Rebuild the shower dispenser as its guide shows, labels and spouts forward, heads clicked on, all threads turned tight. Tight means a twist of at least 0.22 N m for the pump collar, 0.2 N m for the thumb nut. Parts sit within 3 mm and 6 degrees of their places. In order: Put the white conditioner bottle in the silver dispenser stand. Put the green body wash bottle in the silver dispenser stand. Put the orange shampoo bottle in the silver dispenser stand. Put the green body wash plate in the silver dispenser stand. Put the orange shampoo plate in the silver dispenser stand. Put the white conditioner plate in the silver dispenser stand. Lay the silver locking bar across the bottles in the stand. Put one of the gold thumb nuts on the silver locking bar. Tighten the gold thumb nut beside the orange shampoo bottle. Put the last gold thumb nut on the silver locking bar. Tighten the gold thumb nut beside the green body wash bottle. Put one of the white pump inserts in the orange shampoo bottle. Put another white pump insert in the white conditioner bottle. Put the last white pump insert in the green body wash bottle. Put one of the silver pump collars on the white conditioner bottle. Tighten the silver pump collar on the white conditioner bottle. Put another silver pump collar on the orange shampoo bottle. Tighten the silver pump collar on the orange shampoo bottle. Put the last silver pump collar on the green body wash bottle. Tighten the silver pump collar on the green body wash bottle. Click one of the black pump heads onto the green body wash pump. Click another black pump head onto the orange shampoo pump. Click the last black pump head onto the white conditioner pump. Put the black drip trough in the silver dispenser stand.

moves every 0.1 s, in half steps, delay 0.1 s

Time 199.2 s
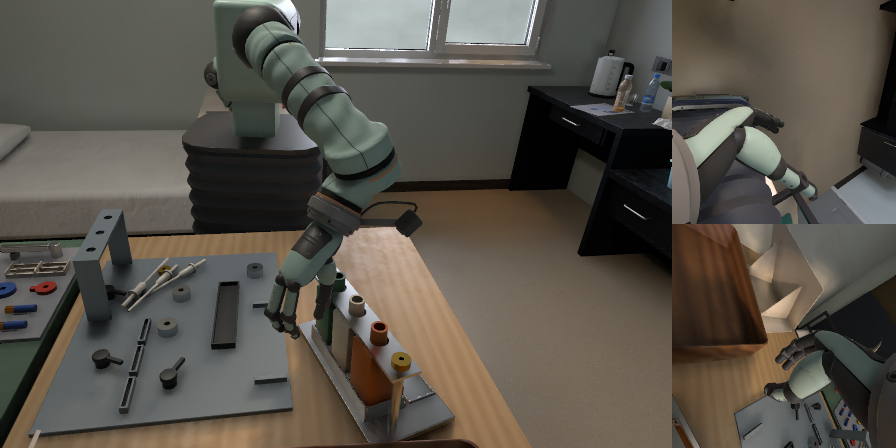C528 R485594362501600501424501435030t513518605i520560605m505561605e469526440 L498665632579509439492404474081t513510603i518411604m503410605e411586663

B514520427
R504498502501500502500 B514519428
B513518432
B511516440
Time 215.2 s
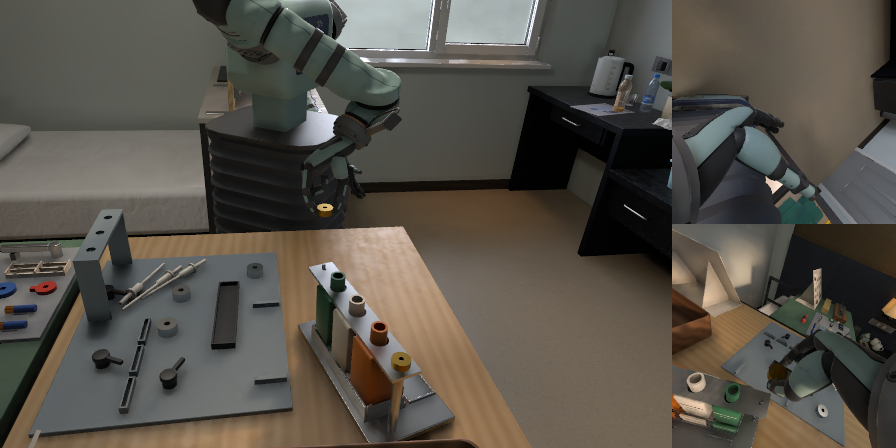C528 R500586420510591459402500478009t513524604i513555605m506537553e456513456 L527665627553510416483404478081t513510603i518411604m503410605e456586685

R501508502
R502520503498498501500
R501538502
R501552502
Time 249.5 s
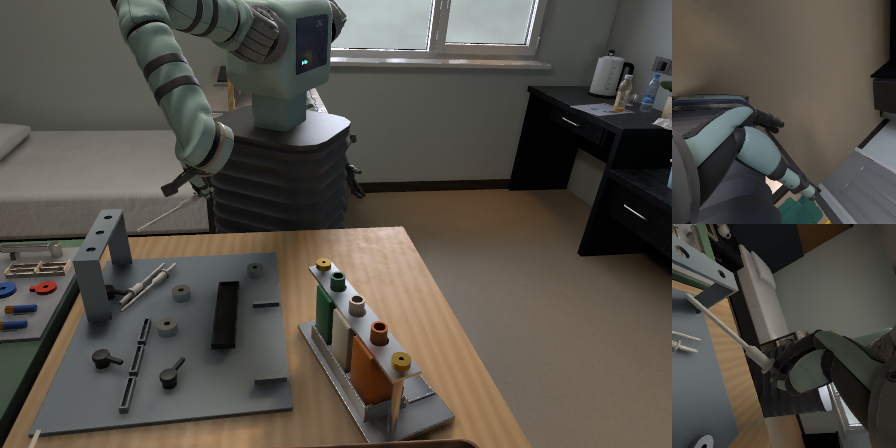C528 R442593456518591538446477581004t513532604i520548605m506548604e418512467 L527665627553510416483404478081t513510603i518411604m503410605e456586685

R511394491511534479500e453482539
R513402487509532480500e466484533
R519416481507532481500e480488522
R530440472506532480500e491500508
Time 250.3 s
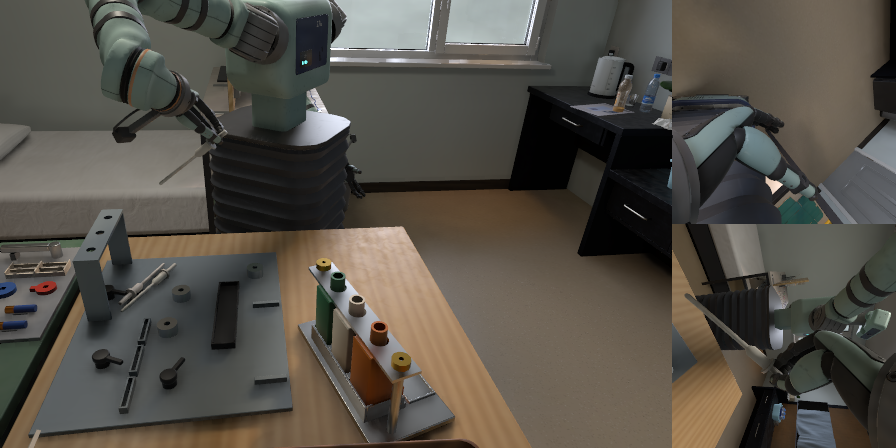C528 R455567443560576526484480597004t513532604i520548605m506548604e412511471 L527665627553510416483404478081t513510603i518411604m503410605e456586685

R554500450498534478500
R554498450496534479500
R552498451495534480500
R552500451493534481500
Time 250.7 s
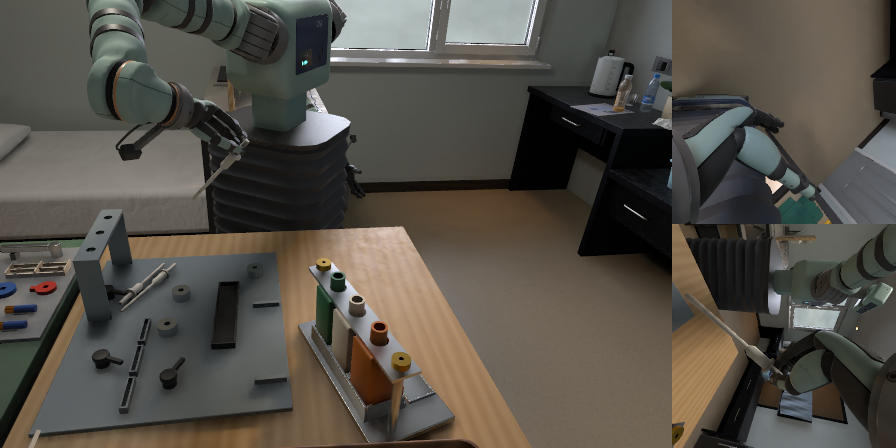C528 R467567431576565508505482598004t513532604i520548605m506548604e416513467 L527665627553510416483404478081t513510603i518411604m503410605e456586685

R554500450493534481500
R555500452493532481500
R555500452490532480500
R555500452488534481500
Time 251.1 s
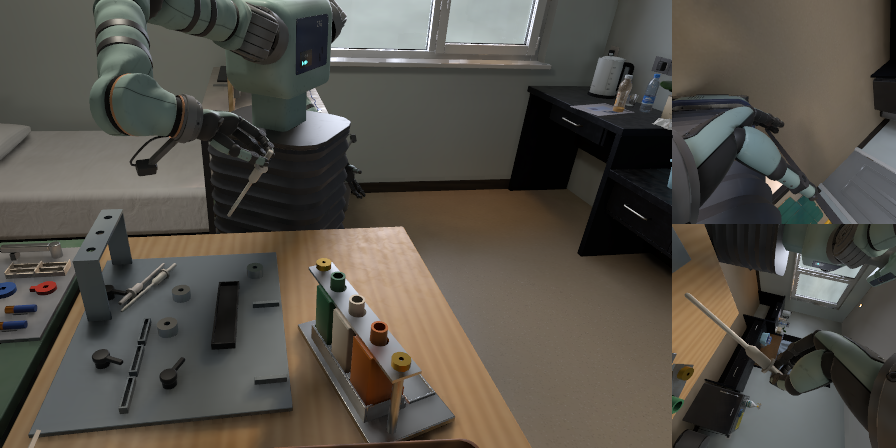C528 R478567419584553486526485596004t513532604i520548605m506548604e420514465 L527665627553510416483404478081t513510603i518411604m503410605e456586685

R555500452488534484500
R555502452488534484500
R555502452485534483500
R555500452484534486500
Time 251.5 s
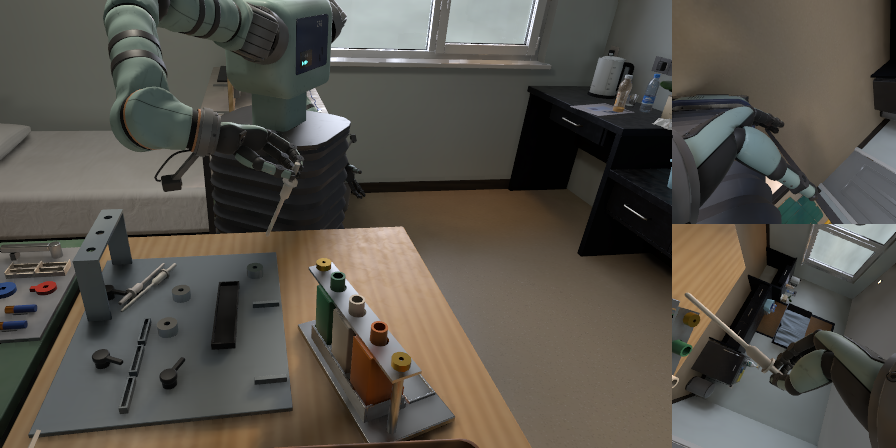C528 R490567407583539461547489588004t513532604i520548605m506548604e423516463 L527665627553510416483404478081t513510603i518411604m503410605e456586685

R556500453484534486500
R557500452483534487500
R557502452483534487500
R557502452481534488500
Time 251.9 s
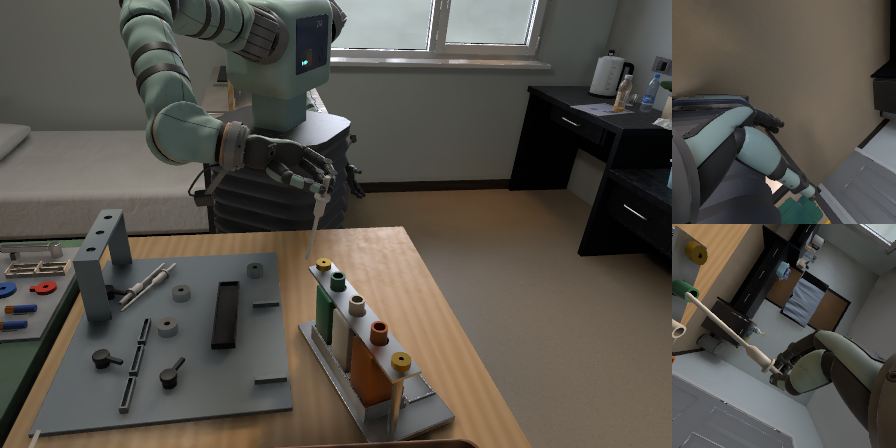C528 R502567396574525437566493575004t513532604i520548605m506548604e428517460 L527665627553510416483404478081t513510603i518411604m503410605e456586685

R557502452480534491500
R557500452481532493500
R557500452481532493500
R551504457482530494500
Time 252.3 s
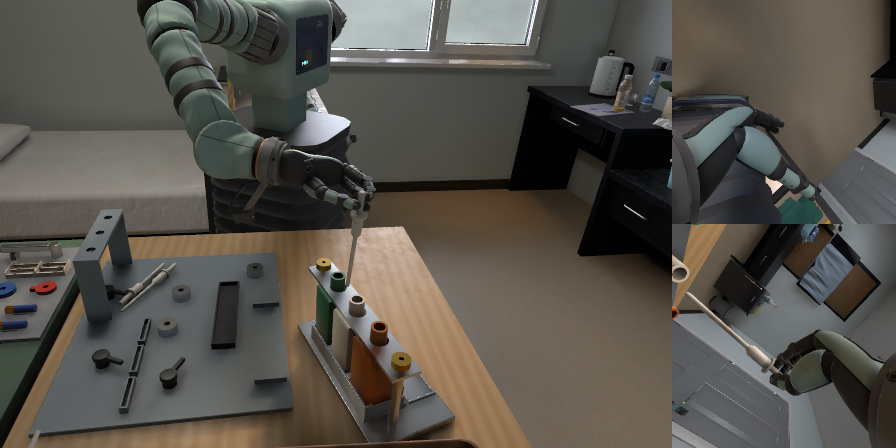C528 R513567384558510419582497558004t513532604i520548605m506548604e437520456 L527665627553510416483404478081t513510603i518411604m503410605e456586685

R544508465483526496500e548518486
R531514478486522497500e541514491
R518520491492514498500
R506518499496508500500
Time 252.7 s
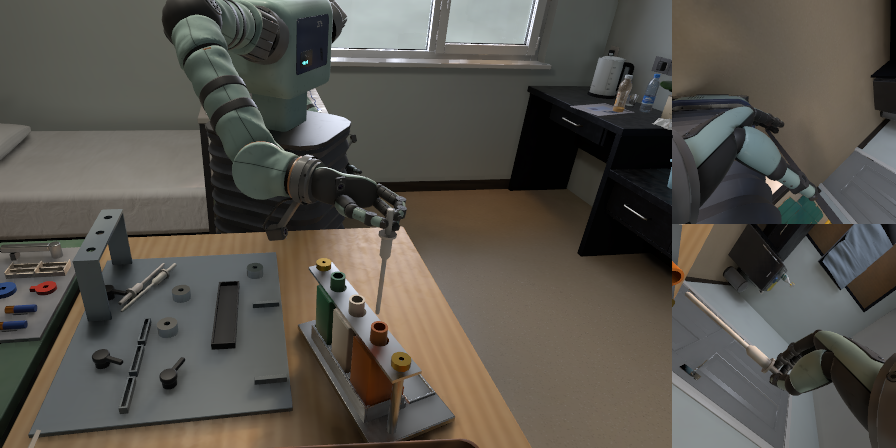C528 R520570378545501411589499545004t513532604i520548605m506548604e445524454 L527665627553510416483404478081t513510603i518411604m503410605e456586685

R501510502
hold
hold
R502498503
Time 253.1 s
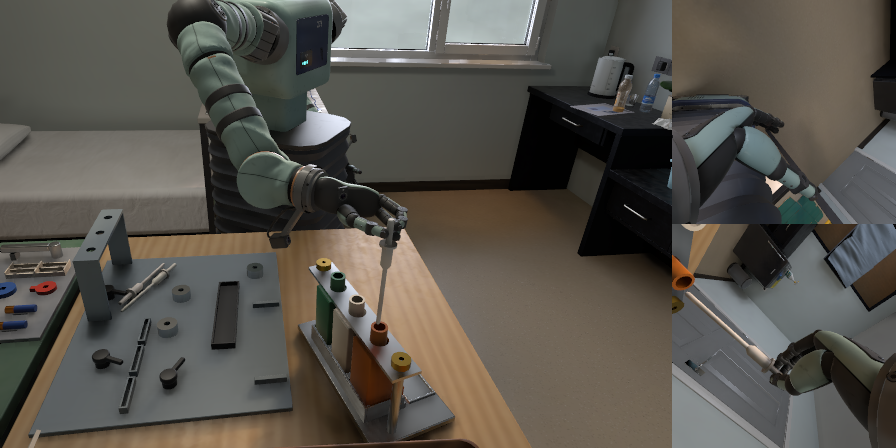C528 R519572378543500410590500543004t513532604i520548605m506548604e446525454 L527665627553510416483404478081t513510603i518411604m503410605e456586685

Rt501509497m499497499
hold
hold
R501498502503500498500
R502500503504500495500
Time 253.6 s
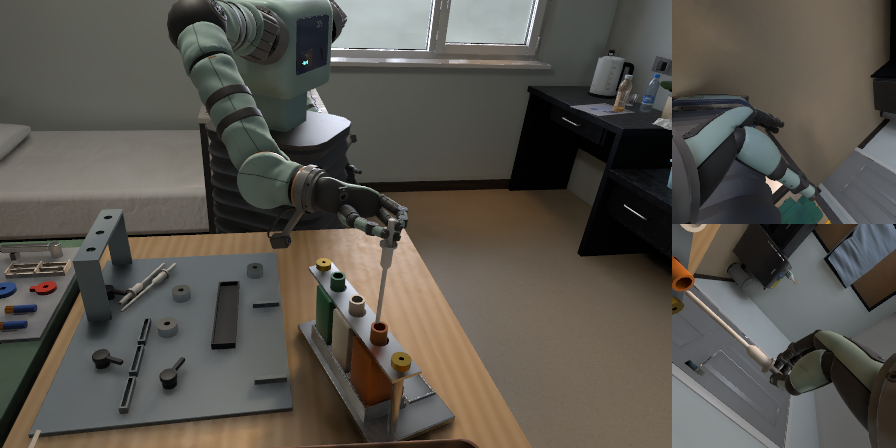C528 R520572378543501410590500543004t513532604i520548605m505549605e446525454 L527665627553510416483404478081t513510603i518411604m503410605e456586685

R502500503504500495500
R502500503
R504504502
R502512503
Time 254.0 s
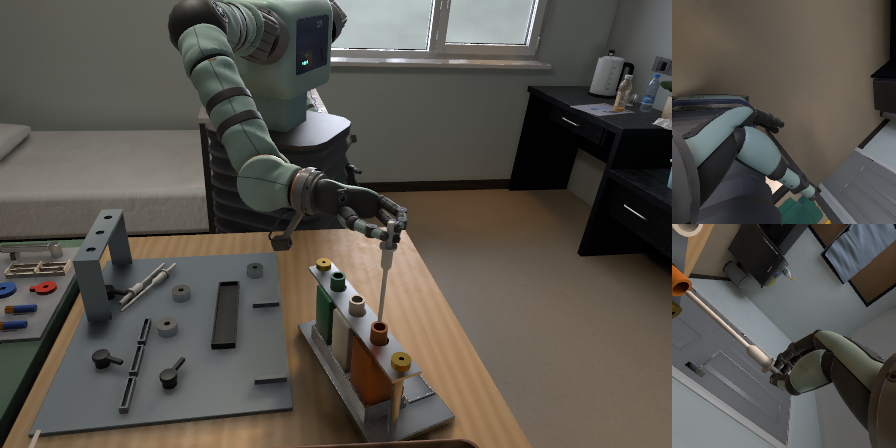C528 R520573378543502410590496543004t513532604i520548605m505549605e447526454 L527665627553510416483404478081t513510603i518411604m503410605e456586685

R501518502
R501524502
R501538502
R501550502
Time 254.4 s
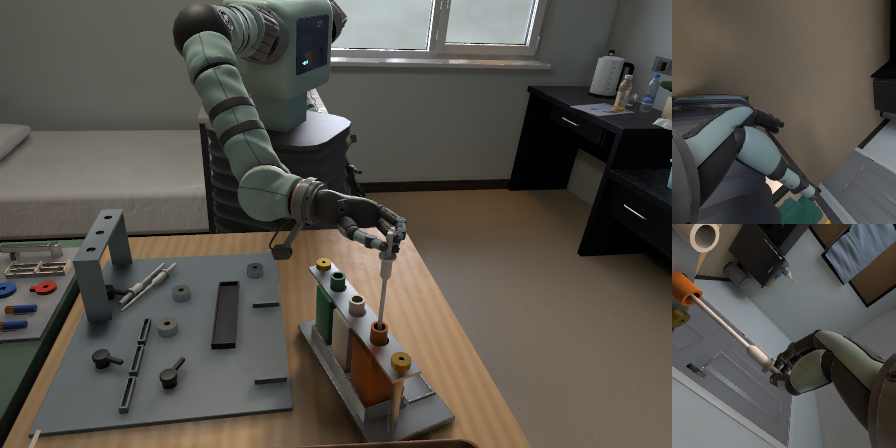C528 R520579378544502410590496543004t513532604i520548605m505549605e450530453 L527665627553510416483404478081t513510603i518411604m503410605e456586685

R501560502
R501564502
R502554503
R502540503
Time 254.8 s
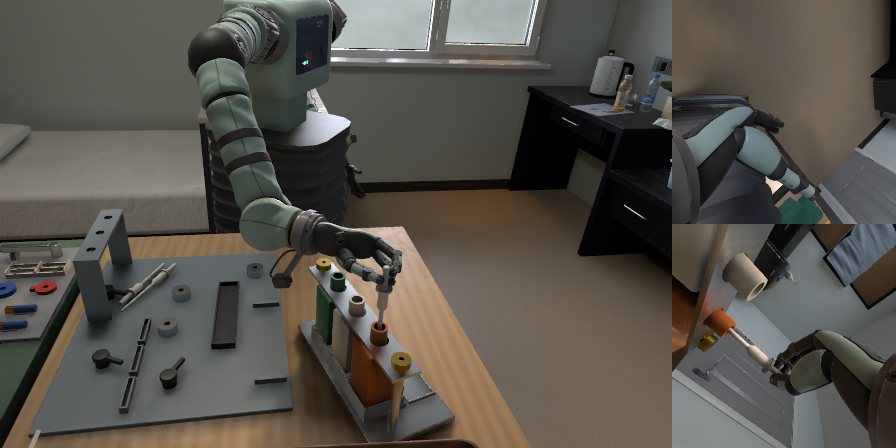C528 R520592378544502410590496544004t513532604i520548605m505549605e455540453 L527665627553510416483404478081t513510603i518411604m503410605e456586685

R501532502
R502528503
R500526504
R499524503
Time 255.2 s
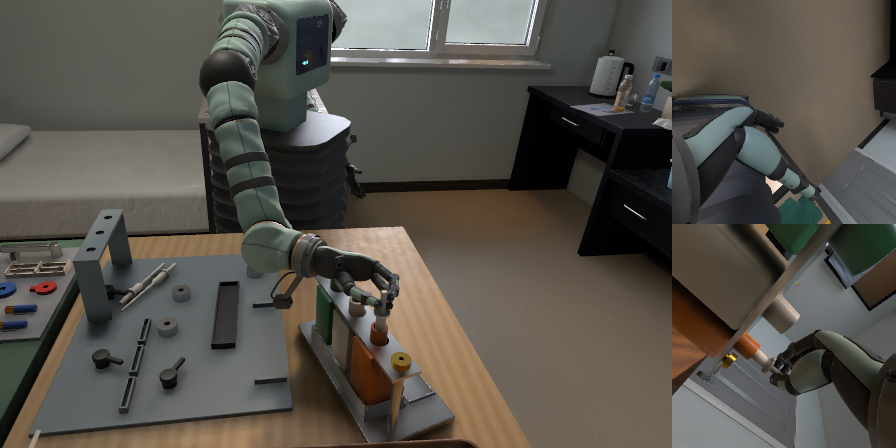C528 R520600378544502410590496543004t513532604i520548605m505549605e458547453 L527665627553510416483404478081t513510603i518411604m503410605e456586685

R501518502
R501510502
R501504502
R501500502
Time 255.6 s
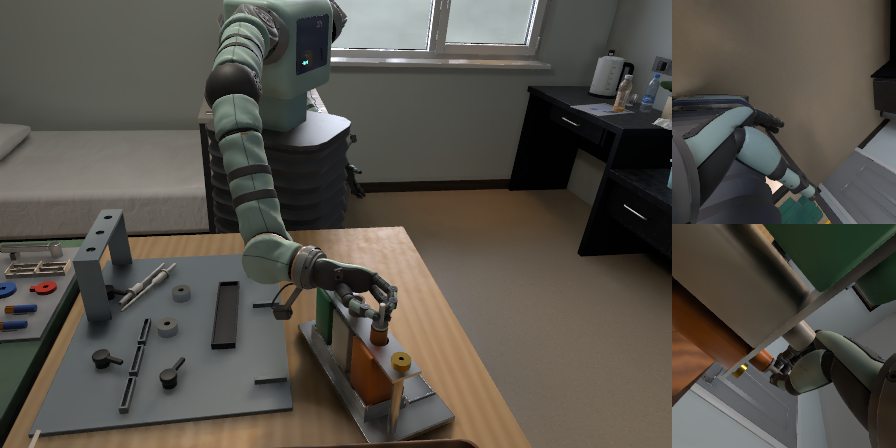C528 R520604378543502410590496543004t513532604i520548605m505549605e459550454 L527665627553510416483404478081t513510603i518411604m503410605e456586685

hold
hold
hold
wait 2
Rt500504499i500498500m500498500
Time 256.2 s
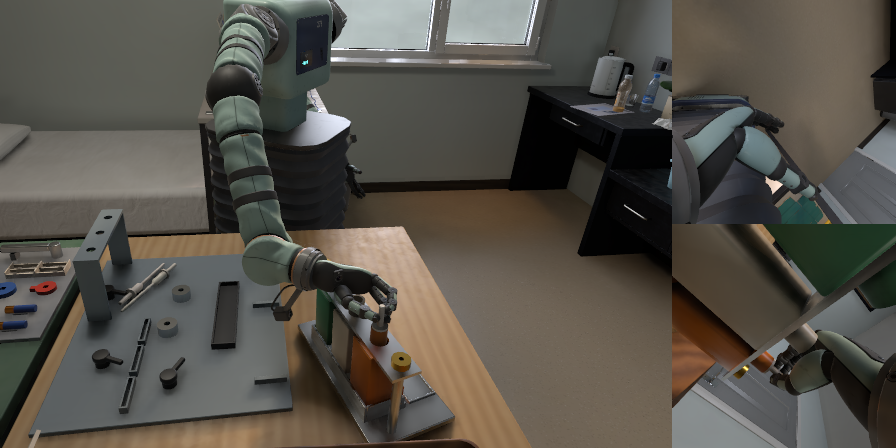C528 R520605378543502410590496543004t513532604i520548605m505549605e459550454 L527665627553510416483404478081t513510603i518411604m503410605e456586685

Rt501500500i500499500m500499500
Rt500499500i500501500m500501500
Rt500498500i500502500m500502500
Rt500498500i500503500m500503500
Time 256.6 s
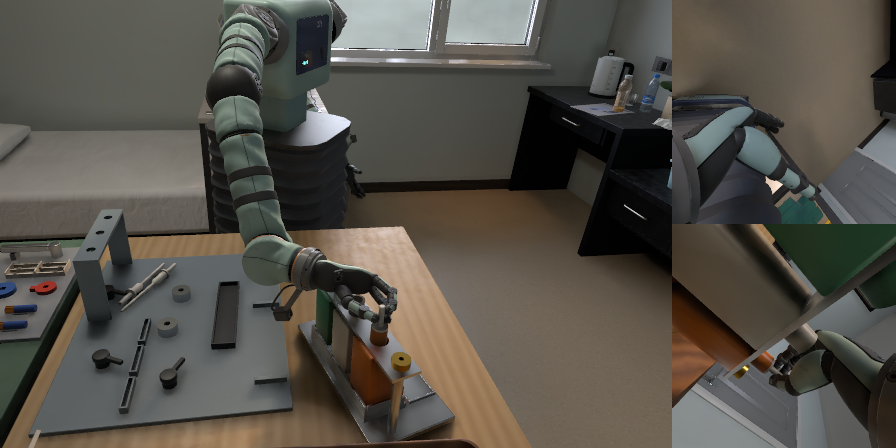C528 R520605378543502410590496543007t512530604i520549605m505550605e459550454 L527665627553510416483404478081t513510603i518411604m503410605e456586685

Rt500497500i500503500m500503500
Rt500495500i500505500m500504500
Rt500495500m500504500
hold
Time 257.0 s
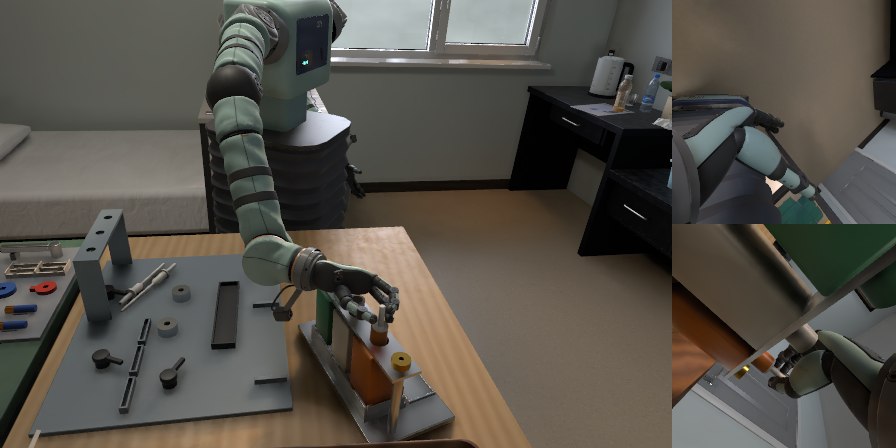C528 R520605378543502410590496543016t512526604i520554605m505554605e459550454 L527665627553510416483404478081t513510603i518411604m503410605e456586685

hold
Ri500501500
Rt500499500
R501490502e504490500
R501478502
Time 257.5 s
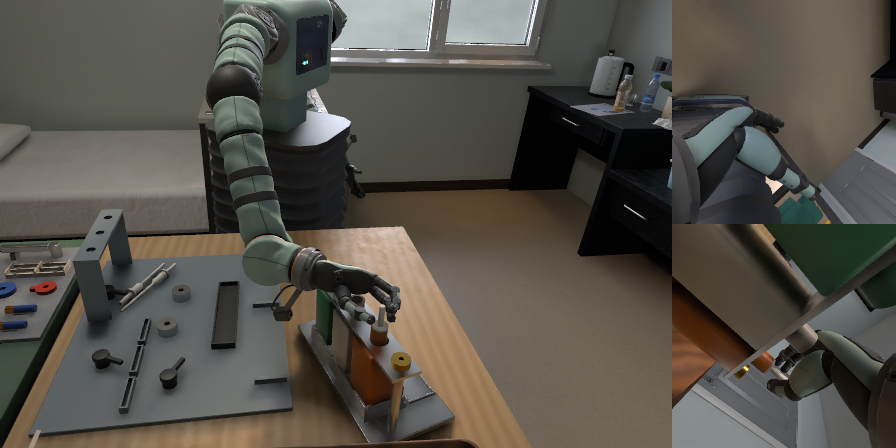C528 R520604378543502410590496543019t512524604i520555605m505556605e460550454 L527665627553510416483404478081t513510603i518411604m503410605e456586685

R497468507501496502500
R485466514507490503500
R468474525510484505500
R455484533513476509500
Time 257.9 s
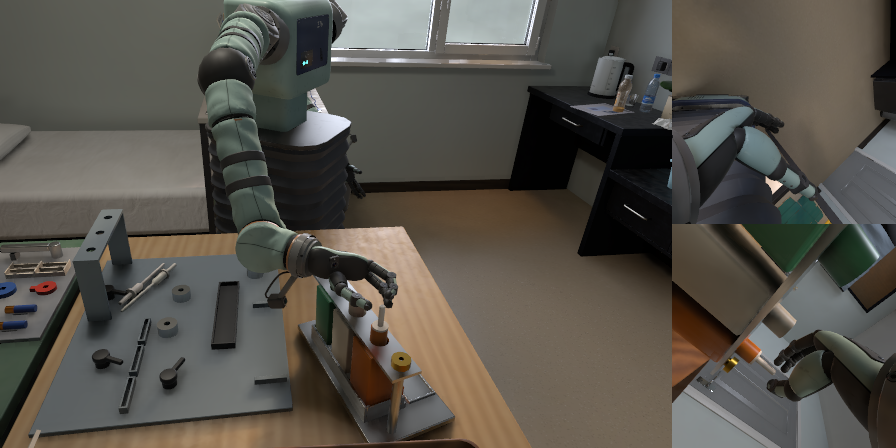C528 R516599380549507413587496549020t512523604i520556605m505556605e454541453 L527665627553510416483404478081t513510603i518411604m503410605e456586685

R448492537515470509500
R446494538516468511500
R445496541516466514500
R445496541516466514500e462486503
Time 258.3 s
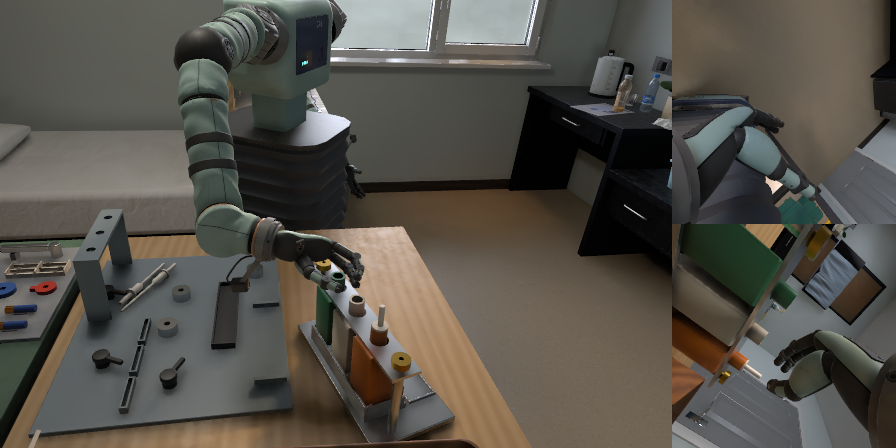C528 R505598389566521428574497567020t512523604i520556605m505556605e447535453 L527665627553510416483404478081t513510603i518411604m503410605e456586685

R447496540514466515500
R444496539512466516500
R447494540513466518500
R447494540512468519500
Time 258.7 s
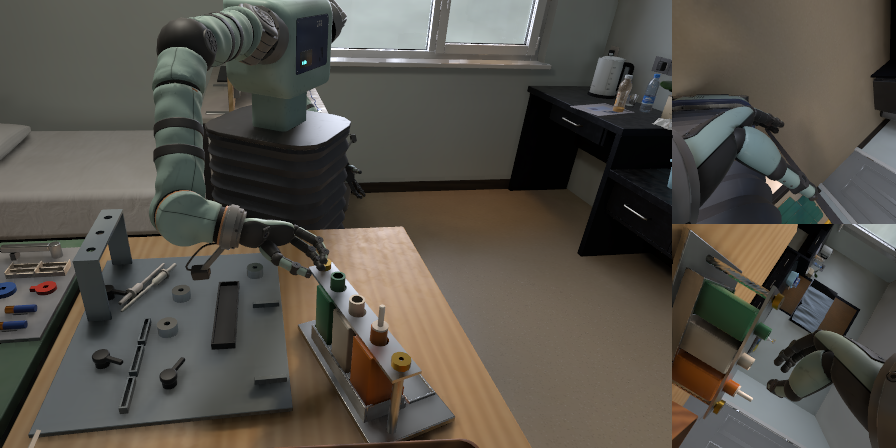C528 R493598398578535449556497583020t512523604i520556605m505556605e441533454 L527665627553510416483404478081t513510603i518411604m503410605e456586685

R447496540510468520500
R447496540509466518500
R449496539509466518500
R449496539508466521500
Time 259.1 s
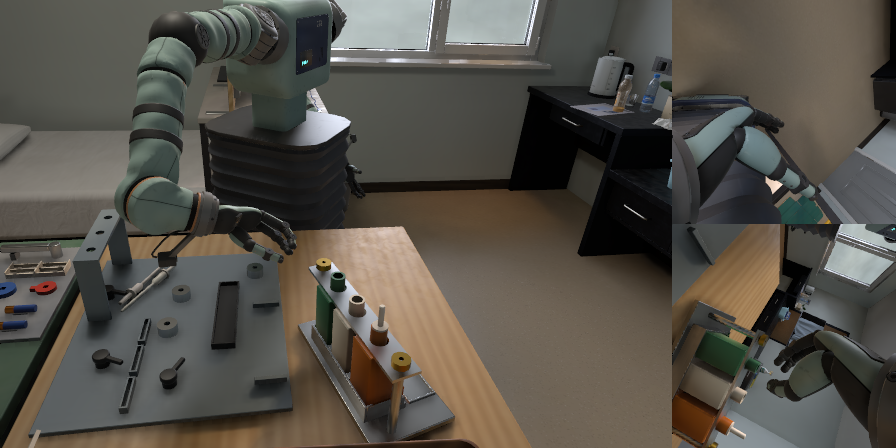C528 R481598407582549471535497594020t512523604i520556605m505556605e438531454 L527665627553510416483404478081t513510603i518411604m503410605e456586685

R450496541505466520500
R450496541504466521500
R450496541504468521500
R450496541504468521500
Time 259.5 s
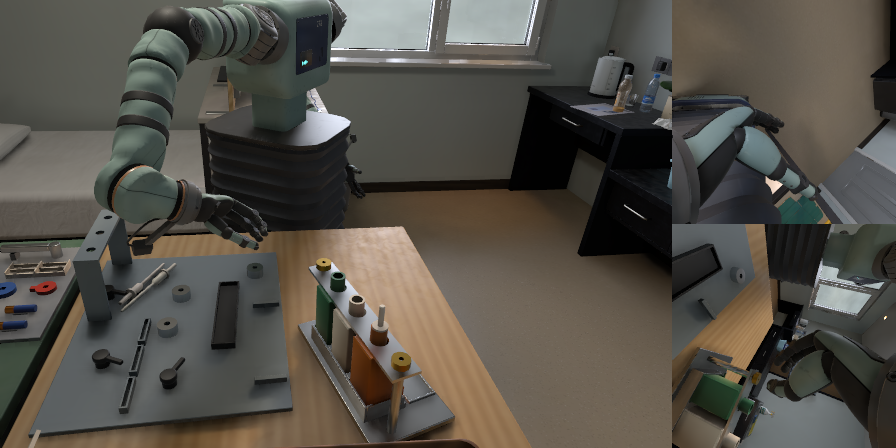C528 R470599417578562492512498599020t512523604i520556605m505556605e436528455 L527665627553510416483404478081t513510603i518411604m503410605e456586685

R450496541501466521500
R453496541499466522500
R453496541498466523500
R453494541497466521500
